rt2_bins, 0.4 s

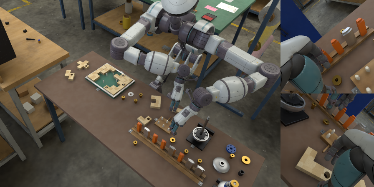R 482 303 53, -1 -1 -100, 96 29 -1, 55, tips 22 20 153, 30 96 155, 6 95 155. L 671 433 115, 0 0 -100, -98 17 0, 49, tips 21 -23 153, 30 -92 155, 5 -92 155. Base. Camera 1453 704 1243, -55 -40 -73, -64 77 6

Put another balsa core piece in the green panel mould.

0 128 128 112 128 128 128 167 128 132 128 128 123 128 128 123 128 128 128 128 128 128 128 151 128 128 128 128 128 128 128 128 128 128 128 128
